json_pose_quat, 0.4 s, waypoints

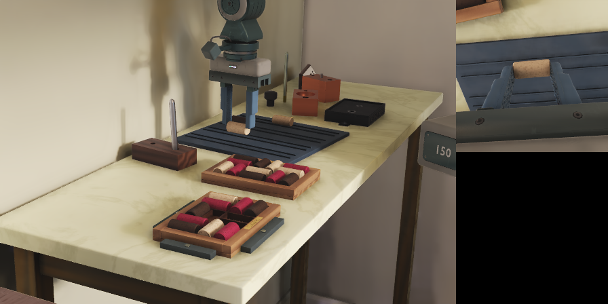R 424 -356 886, 0 0 -100, 35 -94 0, 43. Base. Camera 1238 739 1248, -56 -77 -30, -81 58 2
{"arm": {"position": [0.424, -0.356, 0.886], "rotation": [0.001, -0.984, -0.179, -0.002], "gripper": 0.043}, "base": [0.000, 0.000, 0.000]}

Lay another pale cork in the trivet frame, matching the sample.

{"arm": {"position": [0.520, -0.234, 0.903], "rotation": [-0.001, -0.979, -0.202, -0.001], "gripper": 0.037}}
